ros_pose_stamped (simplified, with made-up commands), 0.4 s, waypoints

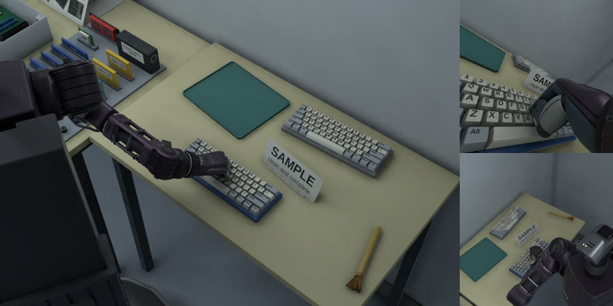R 76 -456 43, 8 -34 -94, -6 -94 33, 0, tips 18 37 67, 15 40 104, 5 37 63, -9 33 55, -19 33 50. Base. Camera -845 -168 1260, 61 -21 -76, -35 -94 -2
pose: {position: {x: 0.0764, y: -0.4555, z: 0.0434}, orientation: {x: 0.984, y: -0.021, z: 0.045, w: 0.171}}
gripper: {position: 0.0000}
thumb: {thumb_x: 0.0178, thumb_y: 0.0372, thumb_z: 0.0675}
index: {index_x: 0.0149, index_y: 0.0397, index_z: 0.1045}
middle: {middle_x: 0.0051, middle_y: 0.0366, middle_z: 0.0625}
ring: {ring_x: -0.0087, ring_y: 0.0334, ring_z: 0.0555}
little: {little_x: -0.0188, little_y: 0.0329, little_z: 0.0498}
base: {forward: 0.0000, left: 0.0000, turn_left: 0.000}

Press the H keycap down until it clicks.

pose: {position: {x: 0.0886, y: -0.4507, z: 0.0467}, orientation: {x: 0.985, y: -0.020, z: 0.044, w: 0.164}}
thumb: {thumb_x: 0.0176, thumb_y: 0.0378, thumb_z: 0.0675}
index: {index_x: 0.0148, index_y: 0.0400, index_z: 0.1045}
middle: {middle_x: 0.0052, middle_y: 0.0366, middle_z: 0.0633}
ring: {ring_x: -0.0088, ring_y: 0.0334, ring_z: 0.0554}
base: {forward: 0.0000, left: -0.0002, turn_left: 0.000}
